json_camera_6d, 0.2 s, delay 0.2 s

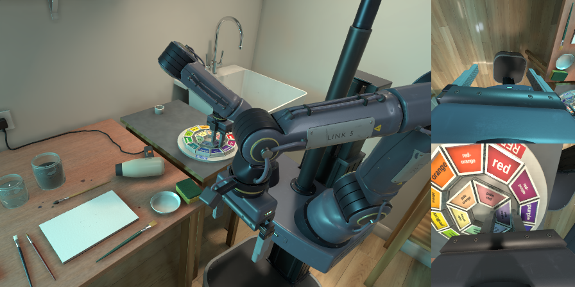R 7 -6 1259, -10 83 55, 72 44 -53, 34. L 41 174 550, -10 83 55, -60 -49 63, 110. Base. Camera 720, 10 -83 -55
{"right": {"position": [0.007, -0.006, 1.259], "rotation": [0.685, -0.341, 0.643, 0.721, 0.443, -0.533], "gripper": 0.034}, "left": {"position": [0.041, 0.174, 0.550], "rotation": [-0.795, 0.266, -0.545, -0.598, -0.493, 0.632], "gripper": 0.110}, "base": [0.000, 0.000, 0.000]}

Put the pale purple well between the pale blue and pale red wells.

{"right": {"position": [0.007, -0.005, 1.260], "rotation": [0.686, -0.342, 0.643, 0.721, 0.442, -0.534], "gripper": 0.050}, "left": {"position": [0.041, 0.174, 0.550], "rotation": [-0.795, 0.265, -0.546, -0.598, -0.493, 0.632], "gripper": 0.110}, "base": [0.000, 0.000, 0.000]}
